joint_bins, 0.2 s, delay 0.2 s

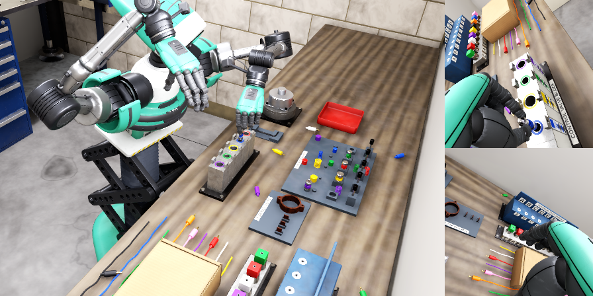R joints 153 59 -80 99 -80 109 -138, 430 -253 1239, 0 0 -100, 100 0 0, 96, tips 15 -12 123, 21 106 124, 4 106 125, -13 107 122, -28 104 102. L joints 124 47 -84 118 108 -65 6, 427 14 1017, 0 0 -100, -37 93 0, 3, tips 16 -34 124, 16 -57 125, 6 -45 63, -10 -43 56, -22 -42 51. Torso joints 154. Base. Camera 1051 -952 1744, -48 67 -57, 78 62 7

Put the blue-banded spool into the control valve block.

128 128 128 128 128 128 128 255 128 128 128 128 128 128 128 128 128 128 128 128 128 128 128 123 130 125 132 122 132 129 0 128 128 128 128 128 128 128 128 128 128 128 128 128 128 128 128 128 128 128
